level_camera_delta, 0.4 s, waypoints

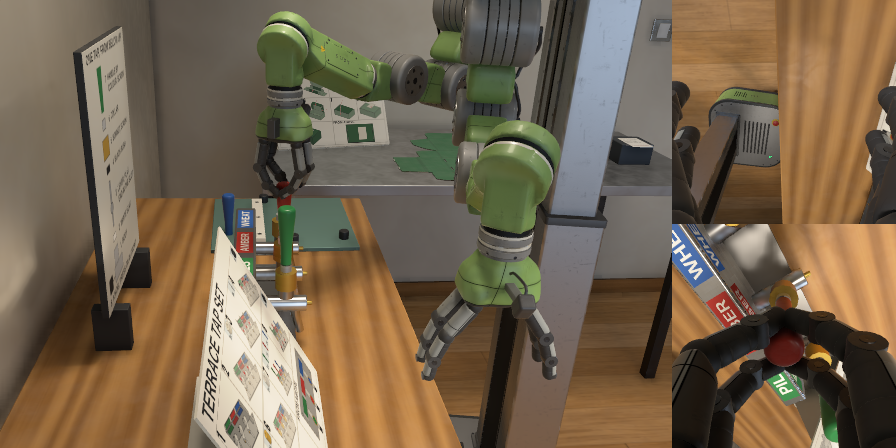R -74 399 1091, 0 100 0, 93 0 -36, 0, tips 20 -5 145, 18 6 146, -18 6 145, -18 -6 145. L 204 460 673, 0 100 0, -100 0 -7, 126, tips 18 74 147, 18 -74 147, -18 -74 147, -18 74 147. Base. Camera 648, 2 39 92, 100 -4 0

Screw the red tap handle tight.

R499499500500597500500t499516491i500477486m500478488r500522488 L500500500 B500500500
